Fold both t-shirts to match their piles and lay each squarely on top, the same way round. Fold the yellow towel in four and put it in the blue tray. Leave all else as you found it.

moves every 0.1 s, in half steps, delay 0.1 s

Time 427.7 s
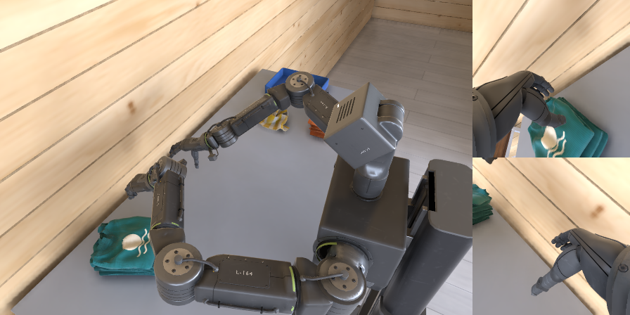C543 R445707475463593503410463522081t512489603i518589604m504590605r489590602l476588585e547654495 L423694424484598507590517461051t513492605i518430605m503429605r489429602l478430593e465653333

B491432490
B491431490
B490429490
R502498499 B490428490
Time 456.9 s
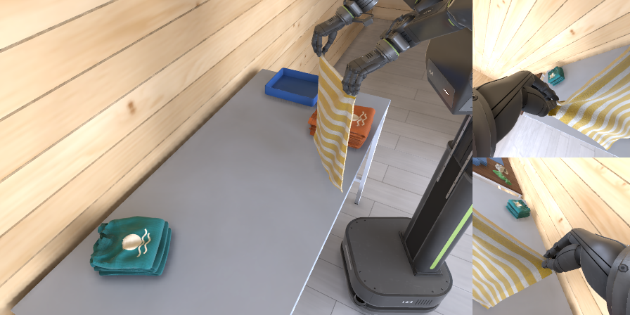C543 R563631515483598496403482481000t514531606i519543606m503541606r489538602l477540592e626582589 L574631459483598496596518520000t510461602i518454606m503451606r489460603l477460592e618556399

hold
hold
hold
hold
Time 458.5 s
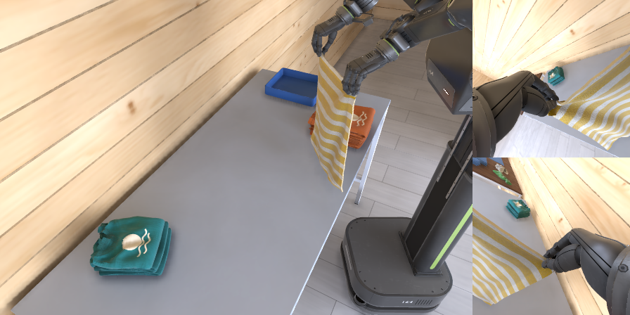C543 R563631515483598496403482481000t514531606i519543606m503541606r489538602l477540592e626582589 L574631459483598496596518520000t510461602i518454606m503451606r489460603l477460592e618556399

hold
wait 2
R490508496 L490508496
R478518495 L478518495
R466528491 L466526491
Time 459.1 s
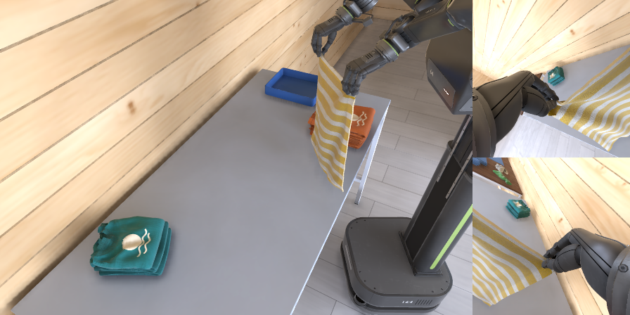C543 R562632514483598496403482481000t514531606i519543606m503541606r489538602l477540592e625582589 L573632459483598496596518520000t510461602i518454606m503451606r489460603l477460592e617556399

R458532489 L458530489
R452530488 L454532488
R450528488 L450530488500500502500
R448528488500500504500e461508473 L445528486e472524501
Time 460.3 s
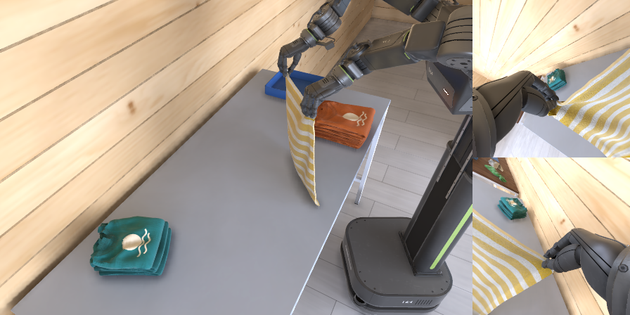C543 R533646509480598496404480481000t514531606i519543606m503541606r489538602l477540592e607587576 L544645453480598496596520519000t510461602i518454606m503451606r489460603l477460592e603570398

R431530484500500506500 L431532484e466560491
R433532486500500506500 L433534484500500506500e466564489
R437536486498500508500 L435536484500500506500e468564491
R439538486498500508500 L439538486500500508500e470568491
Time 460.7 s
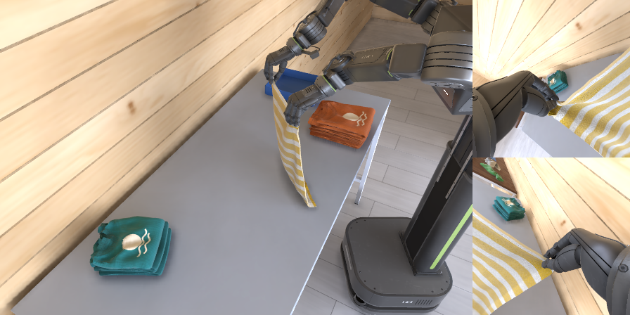C543 R521651506478598496404478481000t514531606i519543606m503541606r489538602l477540592e601591570 L533651451478597495596523519000t510461602i518454606m503451606r489460603l477460592e598579396

R441540486498500508500 L441540486500500508500e472568495
R444540488498500508500 L444542488498500508500e474562503
R446540488 L446542488
R448540490498500506500 L448542490498500506500e478556509
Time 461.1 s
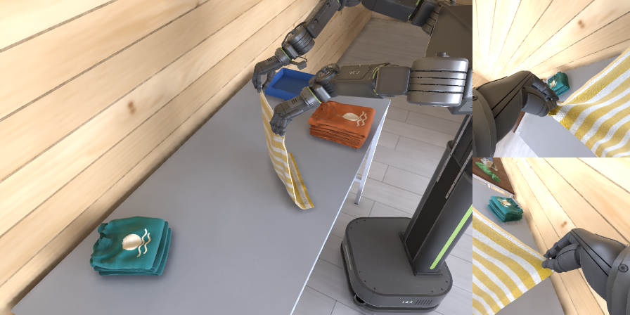C543 R511658504475597495405474481000t514531606i519543606m503541606r489538602l477540592e596597564 L523658448475597495595526519000t510461602i518454606m503451606r489460603l477460592e593589395

R452540490498500506500 L452540490500500506500e480560505
R454538492498500508500 L454540490500500506500
R458538489 L458538489500500506500
R462536491500500506500 L462538491500500506500
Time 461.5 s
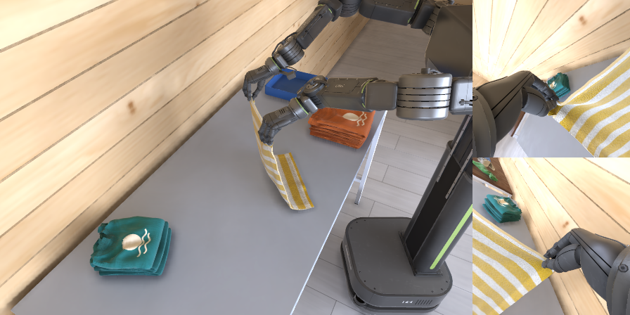C543 R503664502472596494406472481000t514531606i519543606m503541606r489538602l477540592e592603557 L514664446473596494594528519000t510461602i518454606m503451606r489460603l477460592e590598396

R466534493500500506500 L466534493500500506500
R478522495 L478522495
R490512498 L490510498
hold
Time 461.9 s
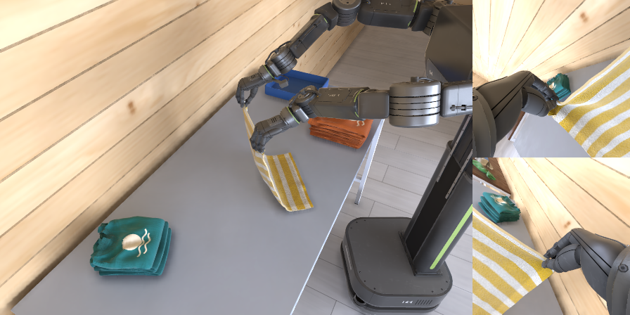C543 R497670501470595494407470481000t514531606i519543606m503541606r489538602l477540592e589609552 L509670445470595494593530519000t510461602i518454606m503451606r489460603l477460592e588603398

hold
hold
L502498500
R502498500
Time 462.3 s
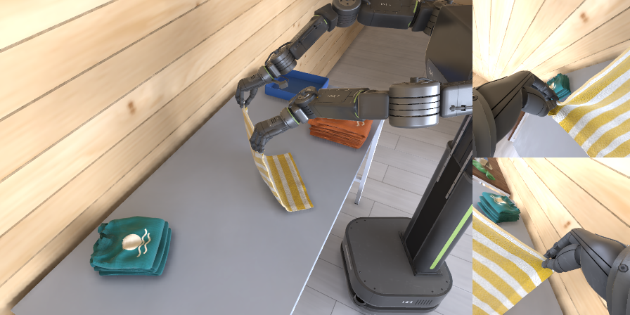C543 R497670501470595494407469481000t514531606i519543606m503541606r489538602l477540592e589610552 L509670445470595494593531519000t510461602i518454606m503451606r489460603l477460592e588604398

R502498500
hold
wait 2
R496506498498500502500 L496506498498500504500
R490516496498500504500 L490514494498500506500
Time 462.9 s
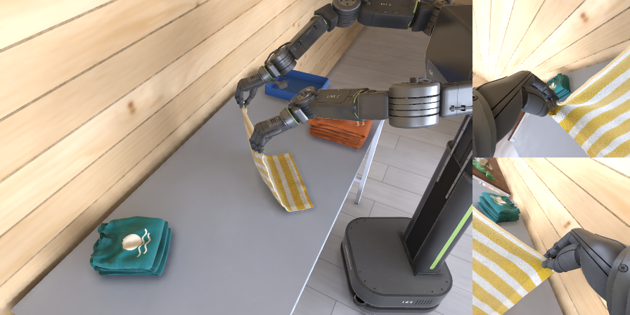C543 R497670501470595494407469481000t514531606i519543606m503541606r489538602l477540592e589610552 L508670445470595494593531519000t510461602i518454606m503451606r489460603l477460592e588604398

R484526493498500506500 L484524493498500508500
R482530491498500508500e491534470 L480528491498500508500
R480528489498500510500 L480528489498500508500e492524514
R484524491498500510500 L482526489498500508500
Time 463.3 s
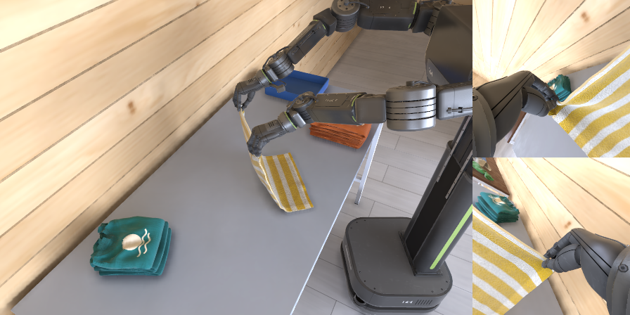C543 R494673500467594493408467481000t514531606i519543606m503541606r489538602l477540592e588614549 L506673444467594493592534518000t510461602i518454606m503451606r489460603l477460592e587607399

R490516492
hold
L500502500
hold
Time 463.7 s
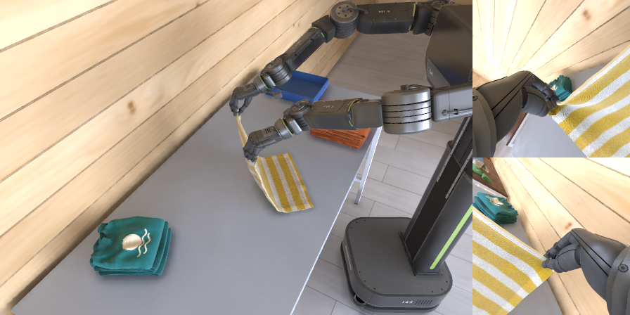C543 R491677499464593492409463481000t514531606i519543606m503541606r489538602l477540592e588618546 L503677443464593493591537518000t510461602i518454606m503451606r489460603l477460592e587609400

hold
hold
R504502502 L504502500
R504512502e500518494 L504512500e498518506
R504528502e500534494 L504528500e498534506
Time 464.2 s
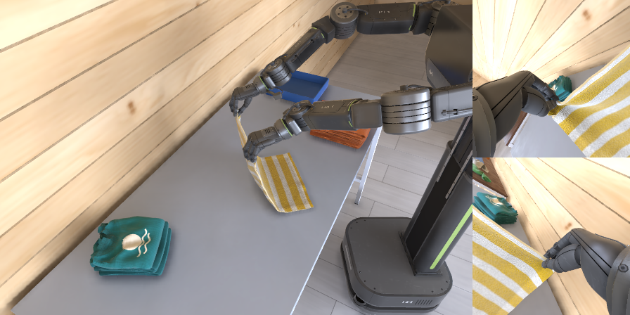C543 R491677499463593493409462481000t514531606i519543606m503541606r489538602l477540592e588618546 L503677443463593493591537518000t510461602i518454606m503451606r489460603l477460592e587609401

R504548500e500552494 L502546500e498552504
R504562500e500566492 L502562500e498564506
R504560500e500562492 L502560500e498562506
R504558502e500558494 L504558500e498560506
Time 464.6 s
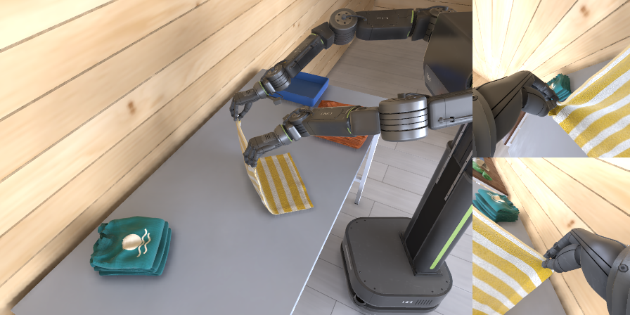C543 R491684499463593492409462481000t514531605i519543606m503541606r489538602l477540592e588625545 L503683443464593493591537518000t510461602i518454606m503451606r489460603l477460592e587616401

R504556502e500560494 L504554500e498560504
R504552500e500558494 L504550502e498558504
R504554500e500560494 L502552500e498560504
R504550500e500556494 L502550500e500556504
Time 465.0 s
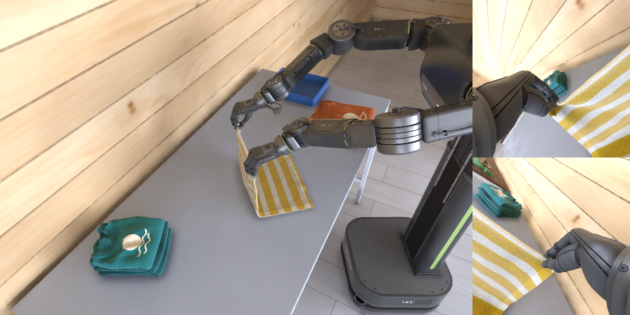C543 R491693499463593493409462481000t514531605i519543606m503541606r489538602l477540592e588634545 L503693443463593493591537518000t510461602i518454606m503451606r489460603l477460592e587625401

R504540502e500546496 L502540500e500548504
Re500530498 Le500532502
hold
hold
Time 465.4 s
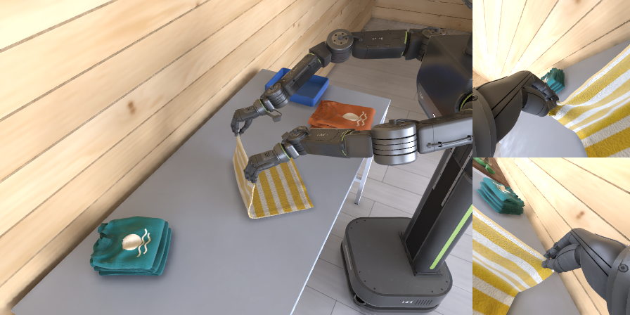C543 R491700499463593493409462481000t514531605i519543606m503541606r489538602l477540592e588641546 L503700443463593493591537518000t510461602i518454606m503451606r489460603l477460592e587633401

R506500500
hold
hold
hold
hold
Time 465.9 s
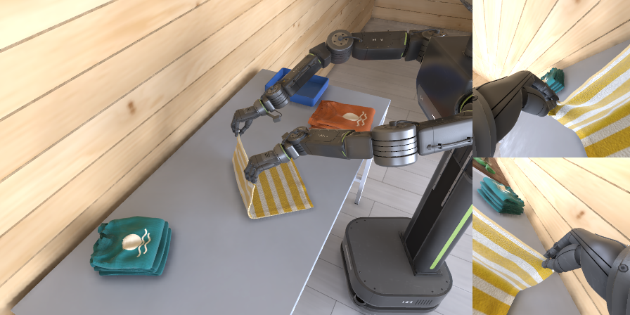C543 R491700499463593493409462481000t514531605i519543606m503541606r489538602l477540592e588642546 L503700443463593493591537518000t510461602i518454606m503451606r489460603l477460592e587633400

hold
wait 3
L504500502e502538488
Re500504496 Le509568476
Le513592470
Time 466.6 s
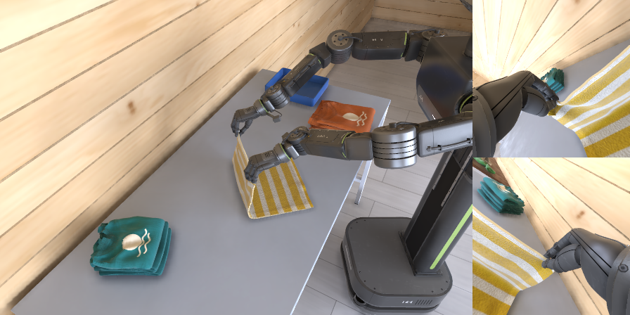C543 R491700499463593492409462481000t514531605i519543606m503541606r489538602l477540592e588642546 L503700443464593493591537518000t510461602i518454606m503451606r489460603l477460592e587634400

Le517600473
Le521602479
Le524604489
Le526606499
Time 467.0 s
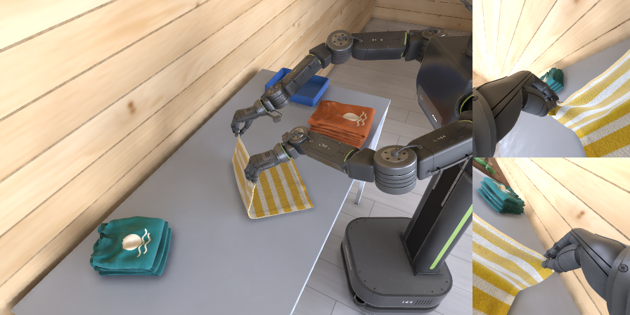C543 R491701499463593493409462481000t514531605i519543606m503541606r489538602l477540592e588642546 L503700443464593493591537518000t510461601i518454606m503451606r489460603l477460592e589649395

L500498498e526604511
Le529602521
Le529598531
Le531598541
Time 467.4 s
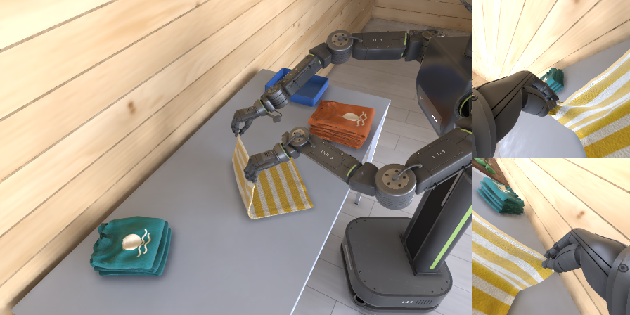C543 R491700499463593493409462481000t514531605i519543606m503541606r489538602l477540592e588642546 L503700443464593493591537518000t510461602i518454606m503451606r489460603l477460592e593665395

Le534596553
Le534590563
Le537586575
Le535578587
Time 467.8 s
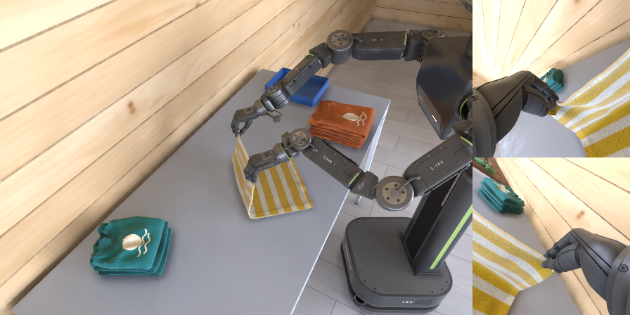C543 R491700499463593493409462481000t514531605i519543606m503541606r489538602l477540592e588642546 L503700443464593493591537518000t510461601i518454606m503451606r489460603l477460592e599680402

L506500498e535568591
R516500503 L516502499
R530500505 L530502503498498504500
R544502507500502502500 L542504507
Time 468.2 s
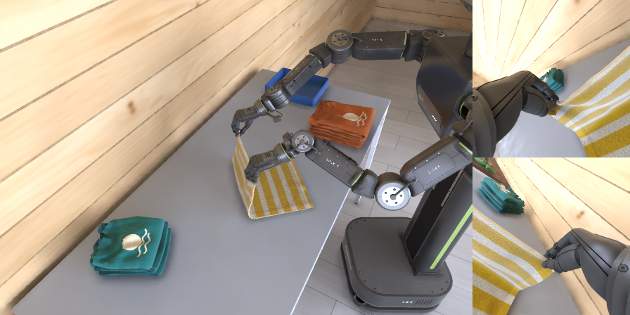C543 R492701499463593493409463481000t514531605i519543606m503541606r489538602l477540592e588642546 L504700443464593493591537518000t510461601i518454606m503451606r489460603l477460592e604691414

R552502506e514502546 L550502508498500506500
R556504508498502504500e514500546 L554504508
R558506508e516502546 L556508508
R560508510 L558510510500502504500
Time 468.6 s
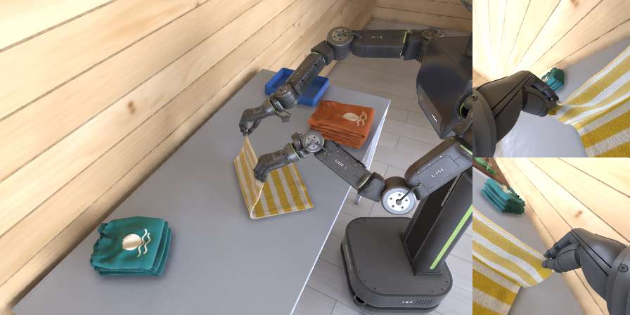C543 R500701500462592493410461483000t514531605i519543606m503541606r489538602l477540592e590642554 L511701444461592492590539518000t510461601i518454606m503451606r489460603l477460592e610696414

R562510510500502504500 L558512510
R562514510 L560516510500500504500
R564518510500500504500 L560520510498500504500
R562526510498500504500 L560528510498500504500
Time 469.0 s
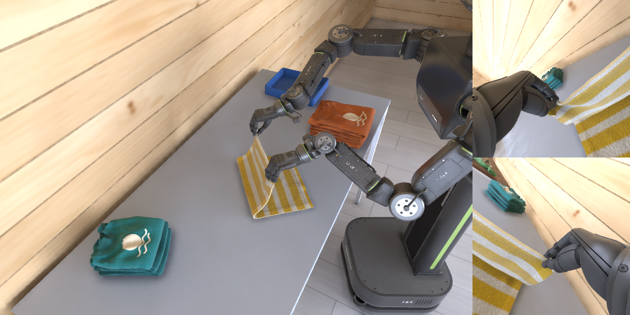C543 R509703502460591493410459483000t514532605i519543606m503541606r489538602l477540592e593644562 L521703446459591493589541517000t510461601i518454606m503451606r489460603l477460592e616701412

R562530510498500504500e521526535 L560532510498500504500
R560538510498500504500e521528531 L560538510500500504500
R560540510498500506500e521532527 L558540510500500506500
R556544508 L554542510
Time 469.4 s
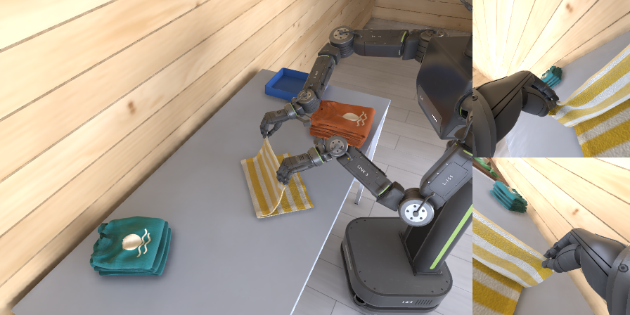C543 R519708503458590492411457484000t514532605i519543606m503541606r489538602l477540592e597648568 L530709447457590492588544517000t510461601i518454606m503451606r489460603l477460592e625706411

R554544510498500506500 L552544510498500506500e548516488
R550544508 L548544508
R546546508500498504500 L546546508498500504500
R544546507500500504500 L542544507500500504500
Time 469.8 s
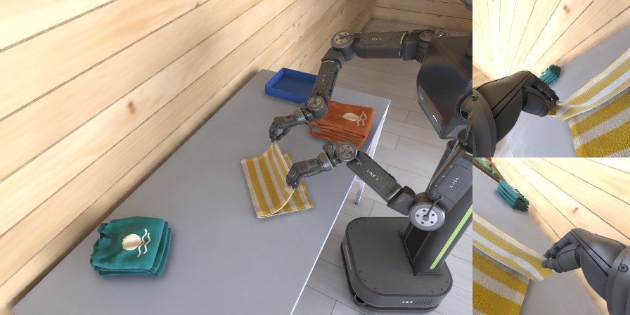C543 R527715505455589491413454484000t514532605i519543606m503541606r489538602l477540592e600654572 L538716449454589491587546517000t510461601i518454606m503451606r489460603l477460592e633709409

R540546507500500504500 L540546507500500504500
R536546507498500504500 L536546507500500504500
R534546507498500504500e514532504 L532544507498500504500
R530544505498500504500e512528502 L528542507498500504500
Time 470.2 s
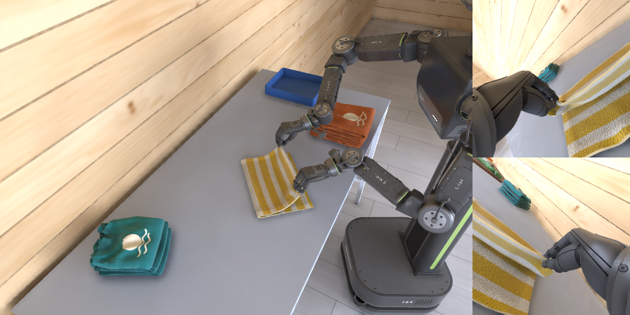C543 R533723506453588491414452484000t514532605i519543606m503541606r489538602l477540592e603660574 L544723450452588491586548517000t510461601i518454606m503451606r489460603l477460592e640711408

R526540505500500504500 L526538505
R518528503 L520528503500500502500
hold
L506506500
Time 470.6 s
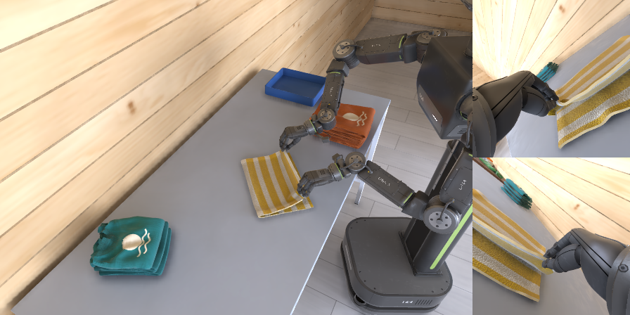C543 R537729507451587491415450484000t514532605i519543606m503541606r489538602l477540592e605664574 L548729451451587491585550516000t510461601i518454606m503451606r489460603l477460592e645712408

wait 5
R502498498
hold
hold
hold
R508504500 L506506500
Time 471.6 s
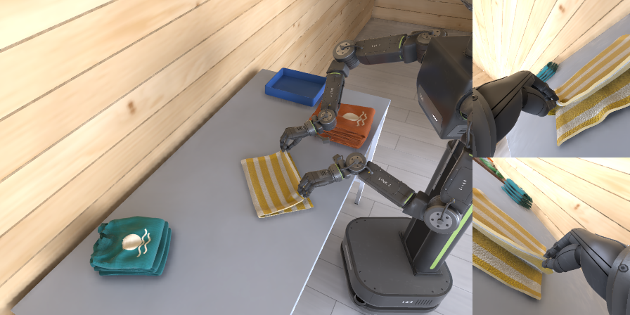C543 R537729507451587491415450484000t514532605i519543606m503541606r489538602l477540592e605665574 L548730451451587491585550516000t510461601i518454606m503451606r489460603l477460592e646712408

R512512502 L512512502
R518520503 L518520501
R520524505 L522524501
R522528505 L522528501
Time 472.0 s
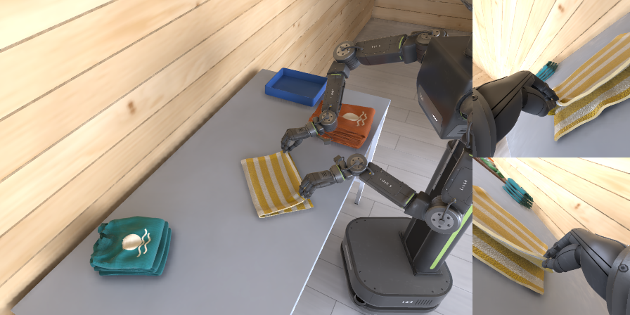C543 R539732507451587491415450484000t514532605i519543606m503541606r489538602l477540592e606666574 L549732451451587491585550516000t510461601i518454606m503451606r489460603l477460592e647713408

R520530505 L522530501
R518528505 L518528501
R516526505e504512498 L516526501
L512518502
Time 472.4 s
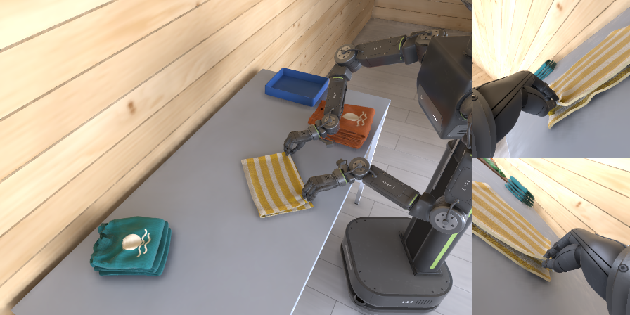C543 R542736508451587491415450484000t514532605i519543606m503541606r489538602l477540592e608669574 L552737452451587491585550516000t510461601i518454606m503451606r489460603l477460592e651713408

hold
hold
R502500498
hold
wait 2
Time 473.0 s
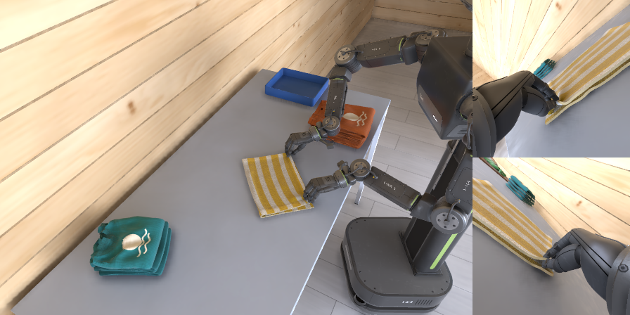C543 R543738508451587491415450484000t514532605i519543606m503541606r489538602l477540592e608670574 L553738452451587491585550516000t510461601i518454606m503451606r489460603l477460592e652713409

R504496500t503535481 L504498498
Rt502525488i498487494m501497497r499505501l499504500 L504496500t505487493i499512494m501507496r500496500l499496500
R506494502500500498500t500504497i499503499m501509499r499515502l498511501 L506494500500500498500t503505501i499497499m501497498r500489501l498486501
R506494502t499489499i498514500m501515500r499521502l499519500 L506494500t502519503i499489499m501490499r499483500l499481500
R506494502t498485500i498516500m501516500r501513499l500515500 L506494500t502522504i499487500m500490499r500487499l500483500
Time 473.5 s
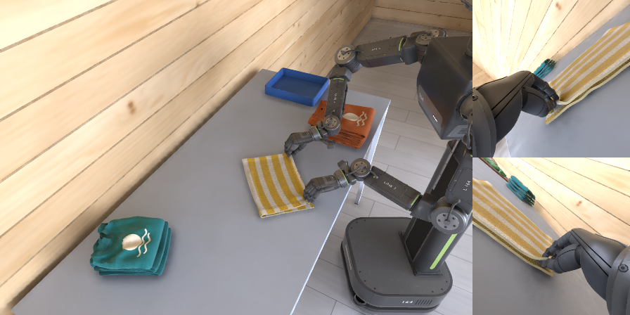C543 R543738508452587491414451484001t513532604i520546606m503546605r488547603l476547593e608669575 L554738452451587491585550516000t511462601i519451606m503449606r489453603l476451593e652713409

R506494502500500498500t499485500i498515499m500512500r501506499l501508499 L506494500500500498500t502519502i499488500r501493499l501491499
R506494502t500493500i499506499m500505499r501504498l501505499 L506494500t500507500i500495500m500497500r501495499l501496499
R506494500502500498500t500499500m500501500 L506494500502500498500t500501500r500496500e496498494
R506494500502500498500i500499500 L506496500502500498500i500501500
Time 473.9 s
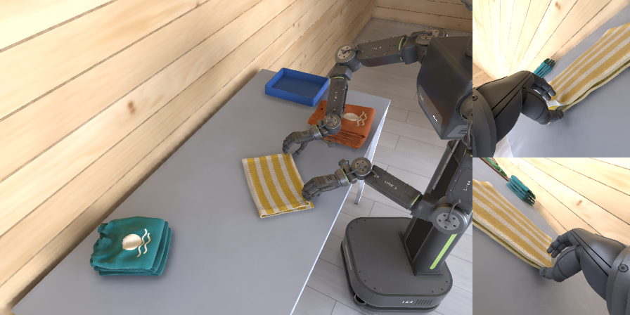C543 R544737509453588491414452484030t513518604i517561605m504560605r489558602l477560592e608669575 L555737452452587491586549516030t513482604i518439605m503440605r490442602l477439592e652713408

R506494500r500501500 L506494500
R504496500500500498500 L506496498500500498500
hold
R502498500
